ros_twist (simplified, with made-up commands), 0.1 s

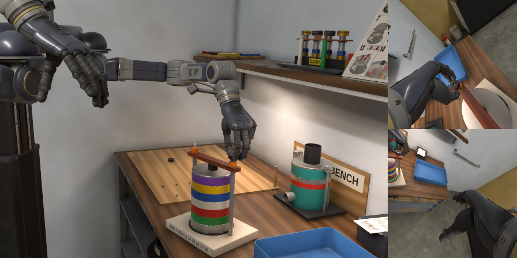R 339 -431 474, 0 0 -100, 100 0 0, 96, tips 15 -12 123, 21 106 124, 4 106 125, -13 107 122, -28 104 102. L 601 -52 274, 0 1 -100, -57 82 1, 30, tips 15 -24 124, 23 -69 125, 6 -69 125, -10 -42 58, -22 -40 52. Base. Camera 683 -1071 589, -18 95 -24, 98 19 2

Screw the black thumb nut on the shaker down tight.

right_twist: {linear: {x: 0.000, y: 0.000, z: 0.000}, angular: {x: 0.00, y: 0.00, z: 0.00}}
right_gripper: {position: 0.096}
right_thumb: {thumb_x: 0.000, thumb_y: 0.000, thumb_z: 0.000}
right_index: {index_x: 0.000, index_y: 0.000, index_z: 0.000}
right_middle: {middle_x: 0.000, middle_y: 0.000, middle_z: 0.000}
right_ring: {ring_x: 0.000, ring_y: 0.000, ring_z: 0.000}
right_little: {little_x: 0.000, little_y: 0.000, little_z: 0.000}
left_twist: {linear: {x: 0.003, y: -0.004, z: -0.004}, angular: {x: 0.03, y: -0.01, z: 1.56}}
left_gripper: {position: 0.032}
left_thumb: {thumb_x: 0.000, thumb_y: 0.000, thumb_z: 0.000}
left_index: {index_x: 0.000, index_y: -0.014, index_z: 0.000}
left_middle: {middle_x: 0.000, middle_y: 0.000, middle_z: 0.000}
left_ring: {ring_x: 0.000, ring_y: 0.005, ring_z: 0.020}
left_little: {little_x: -0.002, little_y: 0.004, little_z: 0.017}
cmd_vel: {linear: {x: 0.000, y: 0.000}, angular: {z: 0.00}}
